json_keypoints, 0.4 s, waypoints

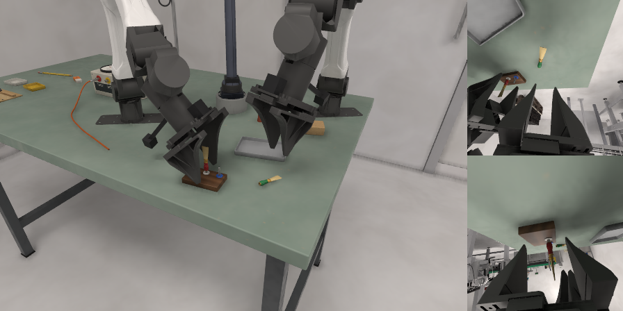R 389 -92 27, 31 60 -74, -89 46 0, 72. L 420 55 89, 23 -38 -90, 85 53 0, 32. Camera 900 -83 363, -85 9 -51, 10 100 1
{"right": {"points": [351.9, -163.6, 115.6, 429.8, -113.2, 26.7, 348.0, -71.1, 26.4]}, "left": {"points": [392.4, 99.9, 197.1, 442.4, 68.6, 89.4, 398.2, 41.0, 89.5]}}

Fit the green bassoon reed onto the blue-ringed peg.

{"right": {"points": [353.4, -165.3, 103.3, 431.2, -115.0, 14.3, 349.5, -72.5, 14.5]}, "left": {"points": [392.1, 90.5, 150.4, 443.3, 55.2, 44.5, 397.8, 29.6, 43.9]}}
